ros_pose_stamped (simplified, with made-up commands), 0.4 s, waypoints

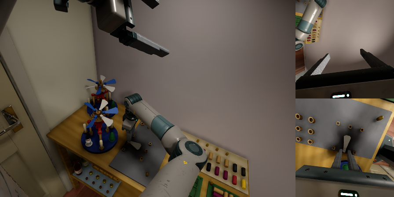R 592 75 878, -1 0 -100, -96 -28 1, 22. L 518 -39 1504, 87 -20 -44, 46 64 61, 128. Base. Camera 163 -259 1610, 66 40 -63, 60 -79 12
right_pose: {position: {x: 0.5925, y: 0.0746, z: 0.8781}, orientation: {x: 0.801, y: -0.598, z: -0.002, w: 0.002}}
right_gripper: {position: 0.0217}
left_pose: {position: {x: 0.5183, y: -0.0387, z: 1.5039}, orientation: {x: 0.398, y: 0.750, z: 0.138, w: 0.510}}
left_gripper: {position: 0.1280}
base: {forward: 0.0000, left: 0.0000, turn_left: 0.000}

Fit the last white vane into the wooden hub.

right_pose: {position: {x: 0.5923, y: 0.0739, z: 0.8637}, orientation: {x: 0.795, y: -0.607, z: -0.002, w: 0.001}}
left_pose: {position: {x: 0.5182, y: -0.0387, z: 1.5039}, orientation: {x: 0.398, y: 0.750, z: 0.138, w: 0.510}}
base: {forward: 0.0000, left: -0.0001, turn_left: 0.000}
